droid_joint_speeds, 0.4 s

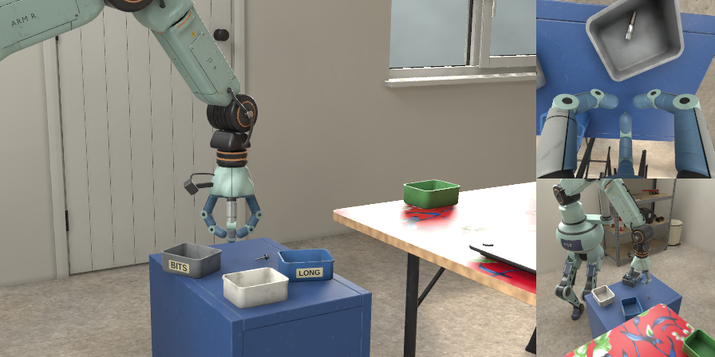R joints -56 56 79 -14 41 -44, 288 494 55, -1 -1 -100, -33 94 -1, 24, tips 0 -20 133, 17 10 132, -17 10 132. Torso joints 181. Camera 774 -868 487, -28 94 -21, 96 29 0

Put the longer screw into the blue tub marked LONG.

[0.06, 0.42, -0.84, 0.10, 0.40, 0.42, 0.83, 0.000, 0.000, 0.000, 0.000, 0.000, 0.000, 0.000, 0.000, 0.000, 0.000]
